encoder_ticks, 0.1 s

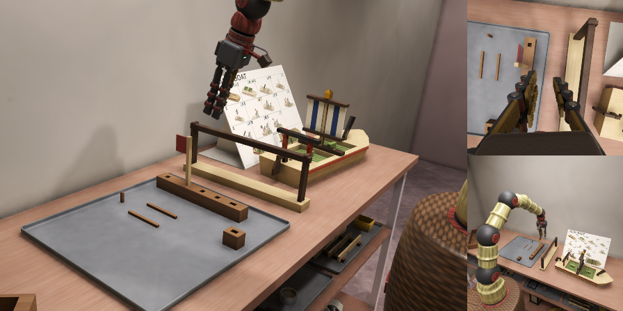R joints 11 16 26 83 5 39 -15, 705 -113 245, 27 0 -96, 2 -100 1, 27. Torso joints 253. Camera 133 919 562, 42 -84 -35, -88 -47 8
2171,2230,2339,2997,2102,2493,1875,27,253

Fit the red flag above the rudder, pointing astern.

2122,2242,2340,2987,2045,2468,2055,27,253
